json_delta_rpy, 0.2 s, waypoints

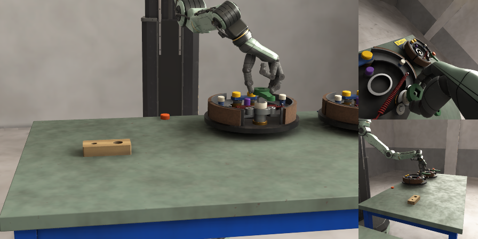R 674 348 979, 9 2 -100, -22 97 -1, 45, tips 20 24 149, 31 88 150, 7 87 150, -13 52 68. Base. Camera 2466 185 1349, -96 -5 -26, -6 100 0

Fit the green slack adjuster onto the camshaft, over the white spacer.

{"arm": {"position": {"x": -0.1, "y": -0.2, "z": -8.3}, "rotation": {"roll": 0.1, "pitch": -0.3, "yaw": 0.0}, "grip": 0.27, "thumb": {"thumb_x": 3.6, "thumb_y": 41.8, "thumb_z": -13.0}, "index": {"index_x": -2.1, "index_y": -21.3, "index_z": -5.1}, "middle": {"middle_x": -0.3, "middle_y": -20.8, "middle_z": -7.3}, "ring": {"ring_x": 0.0, "ring_y": 0.1, "ring_z": 0.0}}, "base": {"forward": -0.6, "left": 0.0, "turn_left": -0.1}}
